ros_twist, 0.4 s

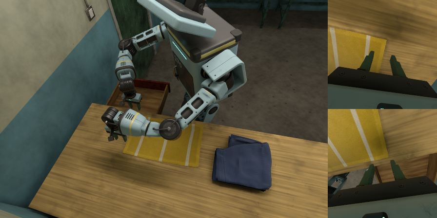R 411 -24 949, 0 0 -100, 78 -63 0, 46. L 555 156 950, 6 6 -100, 78 -62 1, 46. Base. Camera 430 749 1893, -15 -58 -80, -92 38 -10

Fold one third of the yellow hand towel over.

right_twist: {linear: {x: 0.000, y: -0.002, z: -0.016}, angular: {x: 0.01, y: 0.01, z: 0.00}}
right_gripper: {position: 0.046}
left_twist: {linear: {x: 0.000, y: 0.000, z: -0.018}, angular: {x: 0.00, y: 0.02, z: 0.00}}
left_gripper: {position: 0.046}
cmd_vel: {linear: {x: 0.000, y: 0.000}, angular: {z: 0.000}}
